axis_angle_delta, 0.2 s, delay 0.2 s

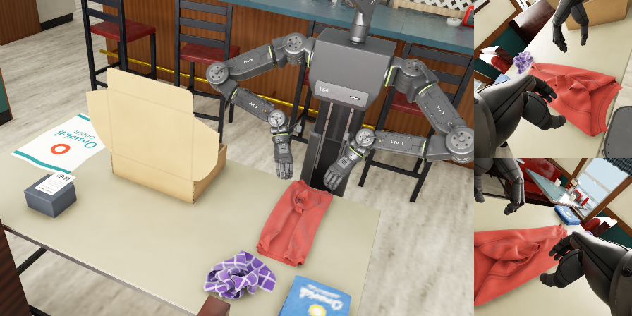R 340 -95 116, -2 15 -99, 86 50 6, 36, tips 13 15 104, 18 64 105, 3 64 105, -10 64 102, -23 66 91. L 298 67 116, -13 -7 -99, -86 51 7, 35, tips 12 -15 104, 18 -63 105, 3 -63 105, -11 -64 102, -23 -65 92. Base. Camera 1571 153 1031, -77 -28 -58, -40 91 9

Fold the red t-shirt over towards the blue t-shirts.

right position: -7.3 2.6 -5.0; rotation: -0.29 0.47 -0.83 6.0; thumb: 0.0 0.0 0.0; index: 0.0 -0.1 0.0; middle: 0.0 0.0 0.0; ring: 0.0 0.0 0.0; little: 0.0 0.0 0.0
left position: -3.2 0.0 -5.1; rotation: -0.30 -0.49 0.82 7.2; gripper: 3.5; thumb: 0.0 0.0 0.0; index: 0.0 0.1 0.0; middle: 0.0 0.0 0.0; little: 0.0 0.0 0.0
base: 0.0 0.0 0.0
